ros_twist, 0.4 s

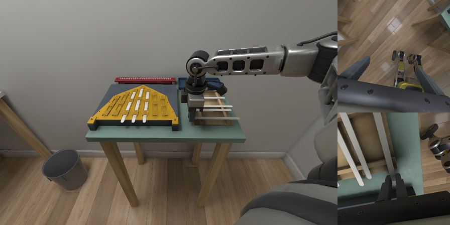R 421 -332 33, 0 0 -100, -85 52 0, 11. L 331 270 321, 0 0 -100, 0 -100 0, 110. Base. Head -31 41. Camera 112 -44 416, 64 -39 -66, -52 -85 0

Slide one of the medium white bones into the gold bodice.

right_twist: {linear: {x: 0.000, y: 0.000, z: 0.091}, angular: {x: 0.00, y: 0.00, z: 0.00}}
right_gripper: {position: 0.000}
left_twist: {linear: {x: 0.000, y: 0.000, z: 0.000}, angular: {x: 0.00, y: 0.00, z: 0.00}}
left_gripper: {position: 0.110}
cmd_vel: {linear: {x: 0.000, y: 0.000}, angular: {z: 0.000}}
head: {pan: 0.00, tilt: 0.00}
